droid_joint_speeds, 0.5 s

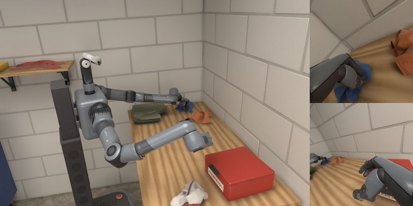R joints -6 73 38 80 120 -88 5, 456 -543 224, 0 77 -64, 100 0 1, 50, tips 17 13 123, 27 80 125, 6 80 124, -16 80 121. L joints 65 24 -52 38 29 -54 57, 825 233 19, 10 4 -99, -92 -36 -11, 0, tips 15 -39 124, 23 -46 123, 6 -52 125, -13 -48 121. Torso joints 567. Base. Camera -79 -1425 844, 33 87 -37, 92 -38 -6

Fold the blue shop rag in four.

[-0.01, -0.01, 0.01, 0.00, 0.00, 0.00, -0.01, 0.48, 0.000, 0.000, 0.000, 0.000, 0.000, 0.000, 0.000, 0.000, 0.000, 0.000, 0.000, 0.000, -0.13, 0.30, 0.05, 0.68, -0.04, -0.25, 0.05, 1.00, 0.000, 0.000, 0.000, 0.000, 0.000, 0.000, 0.000, 0.000, 0.000, 0.000, 0.000, 0.000, 0.002, 0.000, 0.000, 0.000]
